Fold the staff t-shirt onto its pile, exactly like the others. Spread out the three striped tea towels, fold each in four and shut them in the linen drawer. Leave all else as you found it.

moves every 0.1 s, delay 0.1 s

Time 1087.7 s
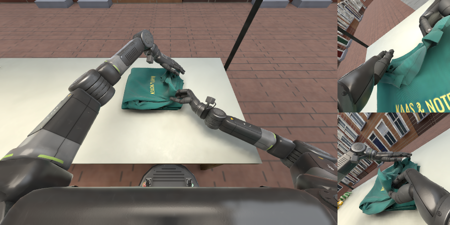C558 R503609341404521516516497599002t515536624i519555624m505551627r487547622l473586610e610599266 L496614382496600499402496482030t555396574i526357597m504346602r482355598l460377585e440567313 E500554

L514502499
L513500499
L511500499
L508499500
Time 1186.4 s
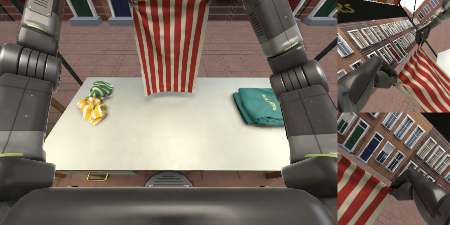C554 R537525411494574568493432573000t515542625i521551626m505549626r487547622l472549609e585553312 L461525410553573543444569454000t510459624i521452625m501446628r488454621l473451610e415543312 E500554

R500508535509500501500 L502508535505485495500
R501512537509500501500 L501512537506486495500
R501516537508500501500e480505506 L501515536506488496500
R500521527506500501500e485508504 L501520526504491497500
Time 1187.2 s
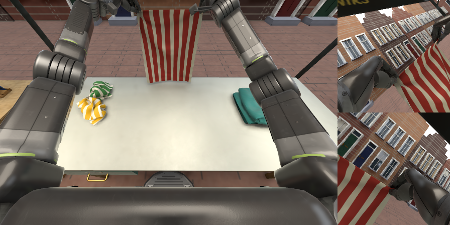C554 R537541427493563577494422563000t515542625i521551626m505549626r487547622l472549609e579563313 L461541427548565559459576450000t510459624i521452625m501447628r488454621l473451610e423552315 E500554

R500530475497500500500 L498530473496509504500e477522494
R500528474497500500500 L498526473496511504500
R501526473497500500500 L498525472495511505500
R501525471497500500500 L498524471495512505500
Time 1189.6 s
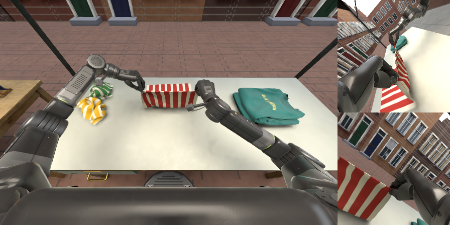C554 R537611363494577563493437577000t515542625i521551626m505549626r487547622l472549609e607604270 L460611363533594503406533493000t510458624i521452625m500446628r488454621l473451610e394585293 E500554

R501528476497500500500e505506481 L501528476499508506500
R501529477e505505481 L501529477500508505500
R500530478 L501529478500507505500
R500531478498500499500 L500530478501507504500
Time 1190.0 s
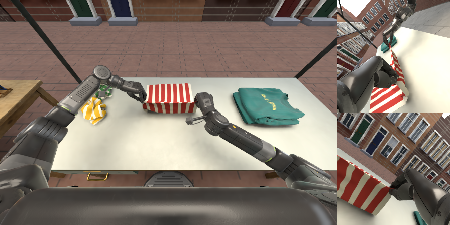C554 R537622355494579561493438579000t515542625i521551626m505549626r487547622l472549609e608606264 L460622355527596500404527502000t510458624i521452625m500446628r488454621l473451610e393588290 E500554

R500530478 L500530478501507504500e496507491
R500529479499500500500 L501530478500507504500
R500530479499500500500 L501529480500507505500
R500525483 L500524483500506504500
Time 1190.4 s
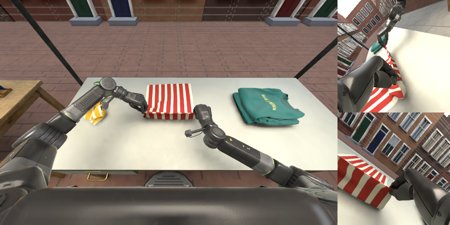C554 R537636345495580560493440580000t515542625i521551626m505549626r487547622l472549609e608611253 L460637345520598498403520513000t510458624i521452625m500446628r488454621l473451610e392592286 E500554

R501518488499500500500 L500517488500504502500
R500509494 L500509494500502501500
R500502498
hold
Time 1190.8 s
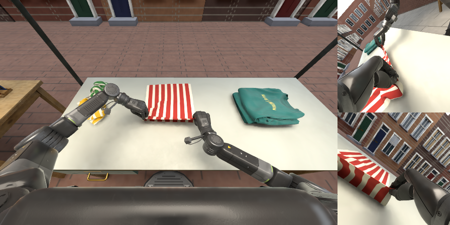C554 R537641342495581559493441580000t515542625i521551626m505549626r487547622l472549609e608612250 L460641342518598497403518517000t510458624i521452625m500446628r488454621l473451610e392594284 E500554

hold
L500499499
hold
hold
R501499500
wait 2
R501499500
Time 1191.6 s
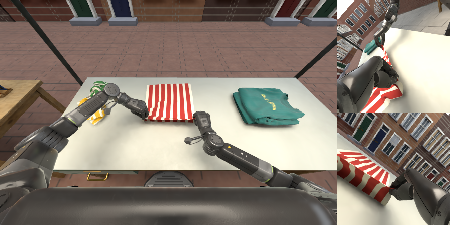C554 R537641342495581559493441580000t515542625i521551626m505549626r487547622l472549609e608612250 L460641342518598497403518517000t510458624i521452625m500446628r488454621l473451610e392594284 E500554

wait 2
B497500500
B487500500
B474500500
B461500500
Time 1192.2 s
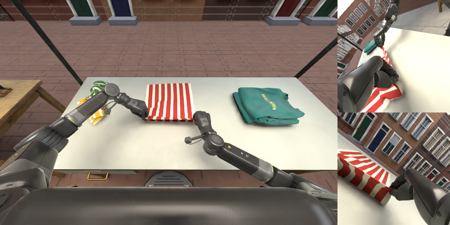C554 R538642341495581558493441581000t515542625i521551626m505549626r487547622l472549609e608611248 L460642341518598496403518517000t510458624i521452625m500446628r488454621l473451610e392594282 E500554

B451500501
B445501501
B444501501
B446500500
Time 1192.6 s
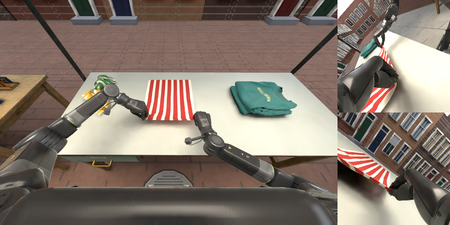C554 R537641341495581559493441580000t515542625i521551626m505549626r487547622l472549609e608611249 L460641341518598497403518517000t510458624i521452625m500446628r488454621l473451610e392594284 E500554

B453500500
B463500500
B474500501
B488500500
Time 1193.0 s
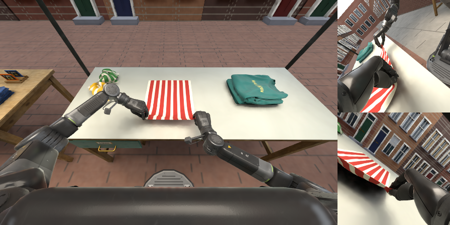C554 R537641343495580559493441580000t515542625i521551626m505549626r487547622l472549609e608612251 L460641343518598497403518517000t510458624i521452625m500446628r488454621l473451610e392594286 E500554

hold
hold
hold
hold
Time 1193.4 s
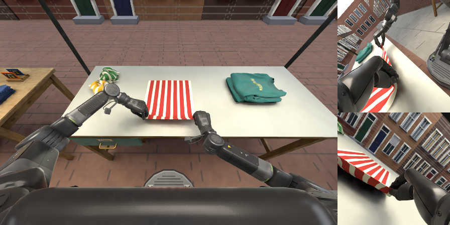C554 R538642343495581559493441581000t515542625i521551626m505549626r487547622l472549609e608612250 L460642342518598497403518517000t510458624i521452625m500446628r488454621l473451610e393594285 E500554

hold
hold
hold
hold
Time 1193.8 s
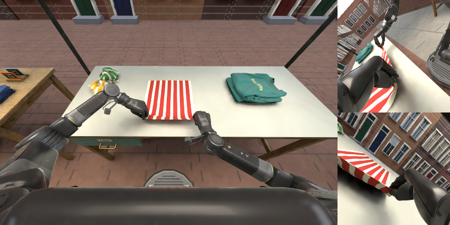C554 R537641342495581559493441580000t515542625i521551626m505549626r487547622l472549609e608612250 L460641342518598497403518517000t510458624i521452625m500446628r488454621l473451610e392594285 E500554

R500503498 L500503498500502501500
R500507495 L500508496501505502500
R500512492499500500500 L501512493501507503500
R501514491 L501515492501508504500
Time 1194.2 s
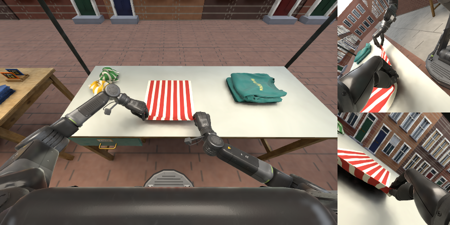C554 R537643341495581559493441581000t515542625i521551626m505549626r487547622l472549609e607612248 L460644341516599497404516521000t510458624i521452625m500446628r488454621l473451610e393595285 E500554

R501514490498500500500 L501516491502509504500
R500515490 L500516492502509504500
R500515491 L500516491501509505500
R500515491499500500500 L500516492501508505500
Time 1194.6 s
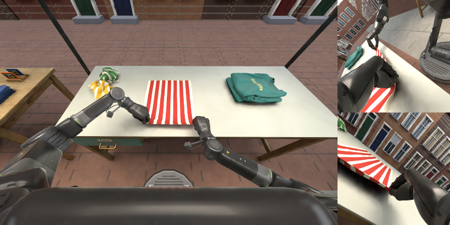C554 R538649338495582557493443582000t515542625i521551626m505549626r487547622l472549609e607613246 L460650338511599497406511532000t510458624i521452625m500447628r488454621l473451610e395596286 E500554

R501511492 L500512493501507503500
R501509494499500500500 L500509495501505502500
R500504497 L500504498501503501500
hold
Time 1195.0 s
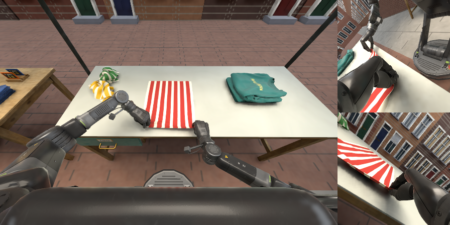C554 R538655334495583556493444582000t515542625i521551626m505549626r487547622l472549609e606614243 L460656335505600498409506542000t511457624i521451625m500447628r487453622l473451610e397597286 E500554

R500499499
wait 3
Ri499482492m500490495 L499499500500500501500t508470485i498517492
R501499499t502520491i499490496m499497497r500506501l499506501 L498499500t507481491i499509496m504508494r499494501l499495500
R501498498t501499498i501506499m499511500r499515501l498513501 L497499500t505502498i500492500m503494497r499483502l498488501
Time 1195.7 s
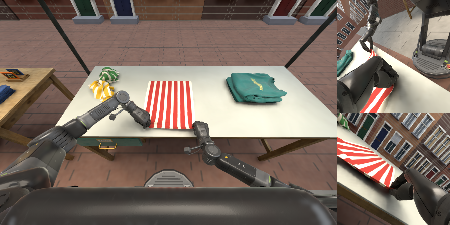C554 R538655334495583556493444582000t515542625i520552626m504549626r487547622l472549609e606614242 L460656335505600498410505542000t511457624i521451625m501447628r487453622l473451610e397597287 E500554

R502498498t500483500i501516500m500523502r500522500l499520501 L496499500t504518501i499482501m502487499r500481501l499480500
Rt500480500i501518499m501520500l500515500 L496499500t503521501i500480500m501484499r500483499l500482500
R501499498t500482501i500514500r501510499l501508499 L497498500i500485499m501487499r501490499l501490499
R500498498t500493500i500506500m500503499l502506499 L498498500t500507500i500494499m501494499r501495499l501495499
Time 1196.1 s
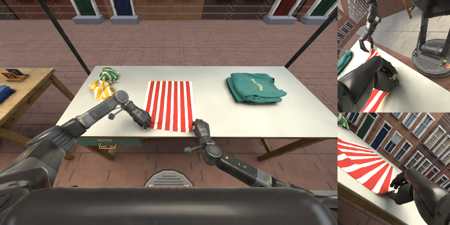C554 R538654334495583556493444582027t515526624i521568625m504569626r487569622l471568610e607614242 L459656335504600498410505542027t515474624i521432626m503432626r487432622l472430610e397597286 E500554

R501498498t500499500i500501500l501504499e503497503 L498498500t500501500i500499500m500499500
Re503497503 L498498500
R501498499i500499500m500499500 L497498501
R501498499 L497499501
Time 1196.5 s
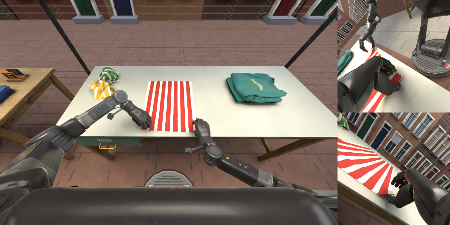C554 R539654333495583556493444582033t515523624i521571625m504571626r488571622l472573609e608613242 L458655336504600498410505542033t515477624i521429625m504429625r488429622l472427609e396596286 E500554

R501498498 L497499500
L498498500
R501499498 L498498500
R501499499
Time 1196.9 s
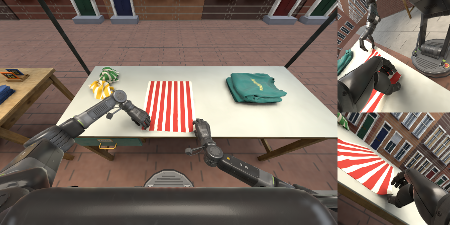C554 R539654332495583556493444582032t515523624i521570625m504570625r488571622l472573609e608612242 L456655336504600498410505542033t515477624i521429625m504430625r488429622l472427609e396596286 E500554

hold
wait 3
L501499500
L502499500
hold
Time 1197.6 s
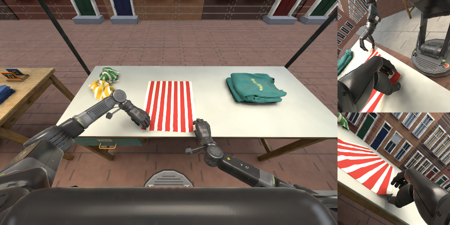C554 R539654332495583556493444582032t515523624i521570625m504570625r488571622l472573609e608612242 L456655336504600498410505542033t515477624i521429625m504430625r488429622l472427609e396596286 E500554

hold
hold
R505492494498500499500t500494500i500506500m500506500r500506500l500506500 L497487498500497500500t500505500i500495500m500495500r500495500l500494500
R511483488496500499500t500491500i500509500m500509500r500509500l500509500 L494474497500494500500t500509500i500491500m500491500r500491500l500491500
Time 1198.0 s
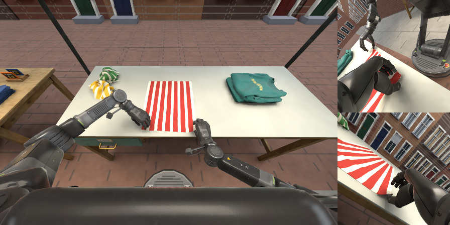C554 R540653331495583555493445583034t515522624i521571625m504571626r488572622l472574609e609611242 L456653336504600498409505541035t515478624i521428626m504429625r488428622l472426609e395595286 E500554

R515477486495500500500l500507500 L491465498500491500500t500508500l500493500
R516476489494500500500l500504500 L490465498500489500500i500496500l500496500
R516476495494500499500 L488469501500487500500l500499500e480485490
R515478502494500499500 L488476503500485499500e481486489
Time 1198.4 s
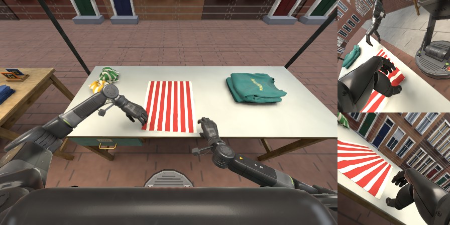C554 R545645327496587549493451587050t515515624i521579625m504579626r488579622l472582609e616605241 L453641335504600499404505529050t515486624i521421626m504421625r488420622l472418609e389592283 E500554

R513481507494500499500 L488480506500484499500
R512481511493500499500 L488482509500484500500
R511482515493500500500 L488484512500484500500
R510483519494500500500 L488485515500484500500
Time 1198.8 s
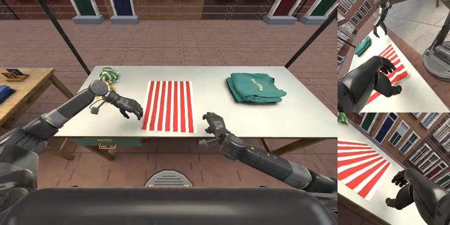C554 R551636330497591541492459591050t515514624i521579625m504579626r488580622l472582609e622597246 L448633338505600500400505507050t515486624i521421626m504421625r488420622l472418609e382586278 E500554

R510485524494500500500 L488487517500484500500
R508487529494500499500 L488489520500484500500
R507489535494500499500e496494528 L488492523500484500500
R505490539494500499500 L487494525500484500500
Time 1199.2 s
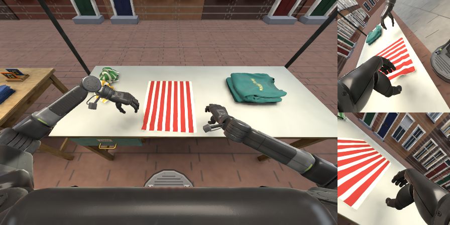C554 R555631343498595531492468595050t515514624i521579625m504579626r488580622l472582609e622592257 L442627347505600501402505480050t515486624i521421626m504421625r488420622l472418609e380584277 E500554

R503493535495500500500 L490496521500487500500
R501496528496500500500 L493498516500490500500
R501497515 L497498508
R500498504 L499498502
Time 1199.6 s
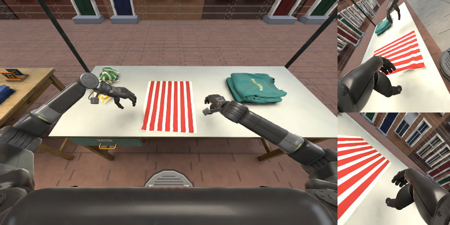C554 R556629354498597525492475596050t515514624i521579625m504579626r488580622l472582609e619592266 L439627354505600501406505466050t515486624i521421626m504421625r488420622l472418609e381583278 E500554

hold
hold
hold
hold
hold
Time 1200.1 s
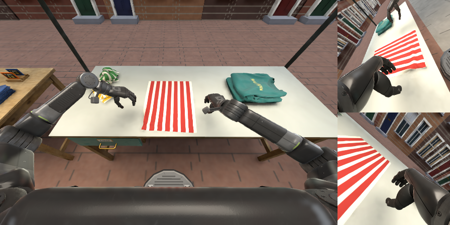C554 R556629354498597526492474596050t515514624i521579625m504579626r488580622l472582609e619592266 L439627354505600501406505466050t515486624i521421626m504421625r488420622l472418609e381583279 E500554

R500500499
hold
hold
hold
R498500504499500500500t500503500i500499500m500499500r500497500l500497500 L502500504500495500500t500497500i500501500m500501500r500503500l500503500
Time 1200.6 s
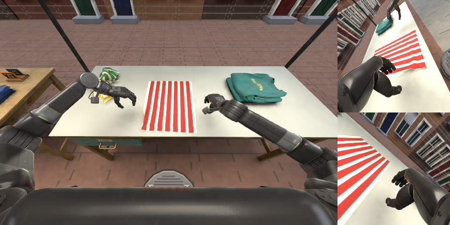C554 R556629354498597526492474596050t515514624i521579625m504579626r488580622l472582609e619592266 L439627354505600501406505466050t515486624i521421626m504421625r488420622l472418609e381583279 E500554

R495500510498501500500t500509499i500496499m500497499 L504500510500491500500t501489499i500505499m500503499
R492501516497501500500t500503500i500499500m500499500 L507501515500487500500t500497500i500502500m500501500
R491503519496501500500t500508499i500495499m500497499 L508502519500484501500t500490499i500506500m500504500
R491504520496501500500t500497500i500500501m500499500 L509504520500483501500t499504500i500500501m500501500
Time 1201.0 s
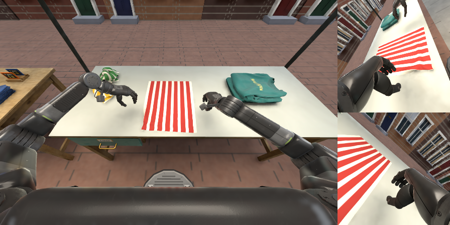C554 R553630360498598522493478597042t515520624i521576625m504577625r488577622l472579609e614595272 L441628360504600502413505450040t515479624i521424625m504423625r488423622l472421609e383584281 E500554

R491504520497501500500 L509504519500483500500i500499500
R491505519497501500500t500495501 L509505518501483500500
R492505518497502499500 L509506517501483501500
R492506518497502499500 L509506517500483501500
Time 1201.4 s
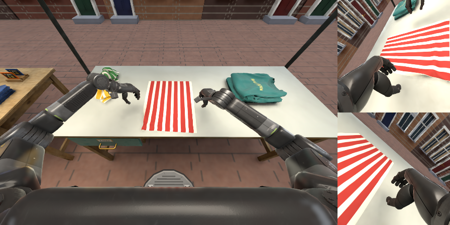C554 R549633367499599517494483598044t515517624i521577626m504576625r488577622l472579609e609596278 L444630367504600502426504433044t514482624i521424625m504424625r488423622l472421609e386585283 E500554

R492506518496501500500 L509507517500483500500
R493507518496501500500 L509507517500483500500
R493507517497501500500 L509508517500483501500
R493508517497501500500 L510508517500483501500
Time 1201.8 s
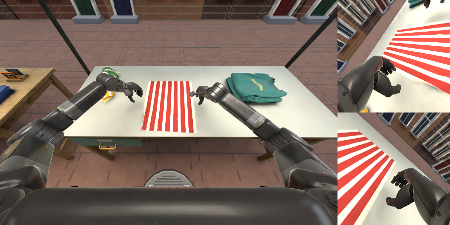C554 R546636375500599511496489599045t515517625i521577626m504576625r488577622l472579609e601597285 L448633375502600502445503417044t514483624i521424625m504424625r488423622l472421609e391588287 E500554

R493507518497501500500 L511509517500483501500
R493508520497502500500e482496518 L513511519500483500500e522505515
R493510520497502500500 L513513520499483500500
R494511518497501500500 L512514518499483501500
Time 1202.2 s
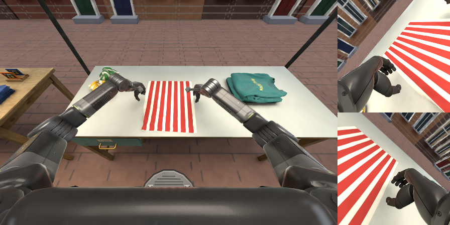C554 R543640383500600506498494600045t515517625i521577626m504576625r488577622l472579609e594597292 L453638383501600502467502406044t514483624i521424625m504424625r488423622l472421609e399590293 E500554

R494512516497501500500 L511515516500483501500
R495513513497501500500 L509518512500482501500
R497517509497501500500 L506520508499483501500
R498522505 L504524504499489500500
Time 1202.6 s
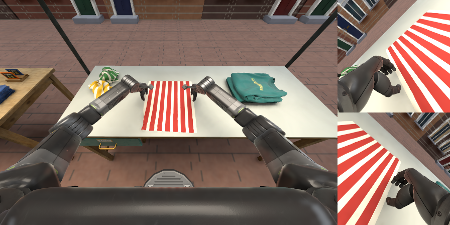C554 R541646389500600501499499600045t515517625i521577626m504576625r488577622l472579609e586596297 L457645389500600500492500400044t514483624i521424625m504424625r488423622l472421609e410593298 E500554

R500526501 L501528501500494500500
R500525499 L500526499
R500521499 L500521498
R500511499 L500511499
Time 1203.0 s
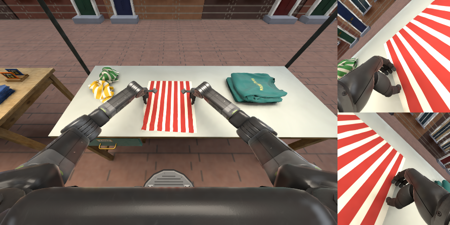C554 R541656390500600500500500600045t515517625i521577626m504576625r488577622l472579609e581599297 L457656390500600500500500400044t514483624i521424625m504424625r488423622l472421609e417597298 E500554

R500503499
Rt500501500
Ri500500499 L500500499
hold
Rt500506500i500494500m500496501r500495500l500495500 Lt501495500i500505500m500504500r500505500l500505500
Ri500496500
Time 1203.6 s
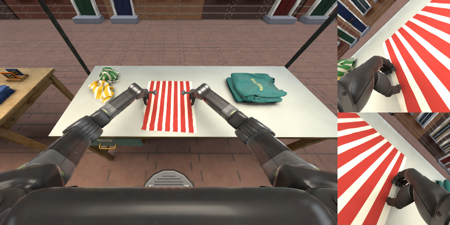C554 R541658390500600500500500600045t515517624i521576625m504576625r488577622l472579609e580599297 L457658391500600500500500400044t514483624i521424625m504424625r488423622l472421609e418598298 E500554

Ri500496500m500495500r500495500l500495500 Li500505500m500504500r500505500l500505500
Rt500505500i500495500m500494500r500495500l500495500 Lt500497500i500505500m500504500r500505500l500505500
Rt500505500m500494500r500495500l501495500 Lt500497500i500505500m500504500r500505500l500505500
Rt500505500i500495500m500495500r500495500l501495500 Li500505500m500504500r500505500l500505500
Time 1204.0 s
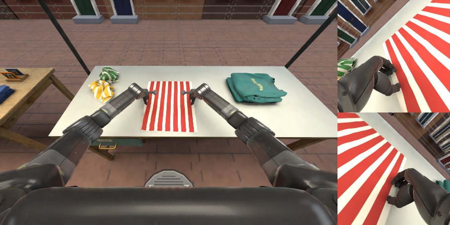C554 R541658391500600500500500600035t515521625i521571625m504571625r488570622l472573609e580599297 L457658391500600500500500400035t515478624i521429625m504429625r488429622l472428609e418598298 E500554

Rt500506500i500495500m500494500r500495500l500495500 Lt500496500i500505500m500504500r500505500l500505500
Rt500506500i500495500m500494500r500495500l500495500 Li500505500m500504500r500505500l500505500
Rt500506500i500495500m500494500r500495500l500495500 Lt500496500i500505500m500504500r500505500l500505500
Rt500506500i500495500m500494500r500495500l500495500 Lt500496500i500506500m500504500r500505500l501505500
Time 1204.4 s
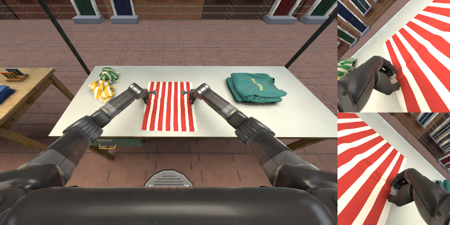C554 R541658391500600500500500600023t515526625i521565625m504563626r488564622l472566609e580599298 L457658391500600500500500400026t515475624i521434626m504434625r488436622l472434609e418598298 E500554

Rt500506500i500495500m500494500r500495500l500495500 Lt500496500i500506500m500504500r500505500l501505500
Rt500507500i500495500m500494500r500495500l500495500 Lt500496500i500506500m500504500r500505500l500505500
Rt501507500i500494500m500494500r500495500l500495500 Lt500496500i500506499m500504500r500505500l500505500
Rt501507500i500494500m500494500r500495500l500495500 Lt500496500i500506499m500504500r500506500l500505500
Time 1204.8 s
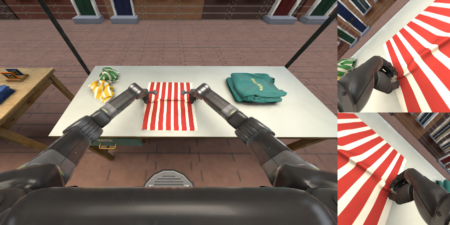C554 R541658391500600500500500600010t514532625i521558626m504556626r488558622l472560609e580599298 L457658391500600500500500400016t515471624i521441626m504439625r488442622l473441609e418598298 E500554

Rt501508499i500494499m500494499r500495500l500495500 Lt500495500i500505500m500504500r500506500l500505500
Rt500508499i500494499m500494499r500495500l500494500 Lt500495500i500504500m500504500r500506500l500505500
Rt500506499i500494499r500494500l500494500 Lt500495500i500505500m500504500r500506500l500505500
Rt500504499 Lt500495500i500505499m500505500l500504500
